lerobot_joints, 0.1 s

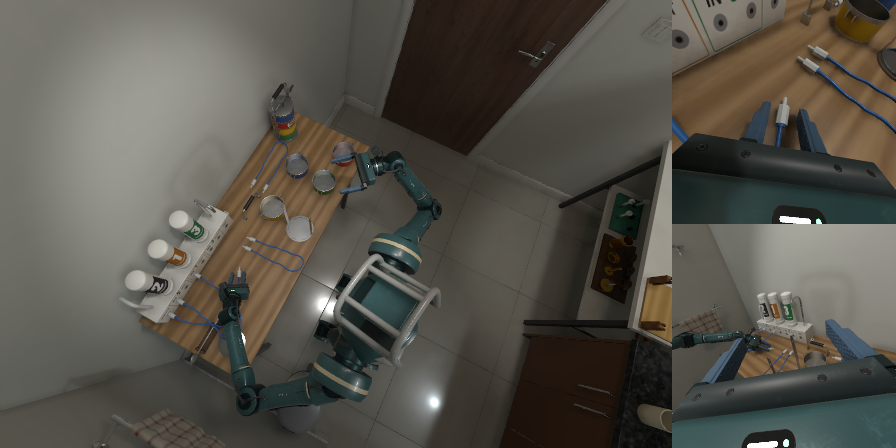R joints -28 54 71 127 -54 60 -29, 344 -364 384, 76 65 -7, 65 -76 -1, 110. L joints 61 41 -80 83 -82 29 -37, 579 87 24, 41 -69 -59, -86 -50 0, 37. Torso joints 422. Base. Camera 182 92 1375, 9 -28 -95, -90 -44 5
{"right_j1.pos": -28.5, "right_j2.pos": 53.6, "right_j3.pos": 70.6, "right_j4.pos": 126.8, "right_j5.pos": -54.4, "right_j6.pos": 60.3, "right_j7.pos": -28.7, "right_grip.pos": 100, "left_j1.pos": 60.6, "left_j2.pos": 40.6, "left_j3.pos": -80.3, "left_j4.pos": 83.0, "left_j5.pos": -81.7, "left_j6.pos": 28.5, "left_j7.pos": -36.6, "left_grip.pos": 34, "t1.pos": 421.6, "forward.pos": 0.0, "left.pos": 0.0, "turn_left.pos": 0.0}

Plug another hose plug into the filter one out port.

{"right_j1.pos": -28.5, "right_j2.pos": 53.6, "right_j3.pos": 70.6, "right_j4.pos": 126.8, "right_j5.pos": -54.4, "right_j6.pos": 60.3, "right_j7.pos": -28.7, "right_grip.pos": 100, "left_j1.pos": 59.8, "left_j2.pos": 40.2, "left_j3.pos": -80.1, "left_j4.pos": 82.2, "left_j5.pos": -81.3, "left_j6.pos": 28.2, "left_j7.pos": -37.8, "left_grip.pos": 34, "t1.pos": 421.6, "forward.pos": 0.0, "left.pos": 0.0, "turn_left.pos": 0.0}
